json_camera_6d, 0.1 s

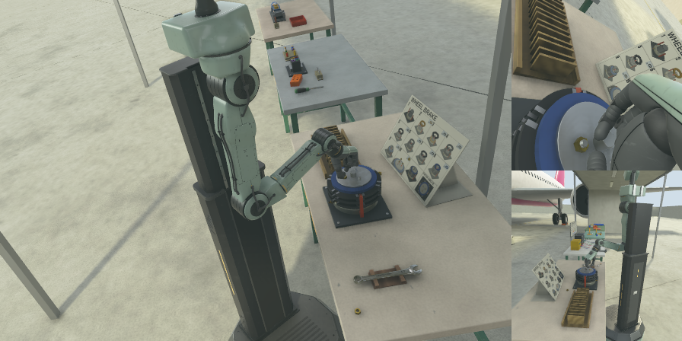R 359 13 1627, 28 83 49, 57 -55 61, 7, tips 19 37 129, 24 72 131, 8 54 77, -13 52 68. Base. Camera 1156, -19 -81 -56
{"arm": {"position": [0.359, 0.013, 1.627], "rotation": [-0.769, -0.106, 0.630, 0.573, -0.553, 0.605], "gripper": 0.007, "thumb": [0.019, 0.037, 0.129], "index": [0.024, 0.072, 0.131], "middle": [0.008, 0.054, 0.077], "ring": [-0.013, 0.052, 0.068]}, "base": [0.000, 0.000, 0.000]}

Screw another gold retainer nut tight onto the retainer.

{"arm": {"position": [0.363, 0.012, 1.586], "rotation": [-0.732, -0.150, 0.665, 0.624, -0.540, 0.565], "gripper": 0.016, "thumb": [0.021, 0.032, 0.130], "index": [0.023, 0.080, 0.130], "middle": [0.008, 0.054, 0.084], "ring": [-0.013, 0.050, 0.074]}, "base": [0.000, 0.000, 0.000]}
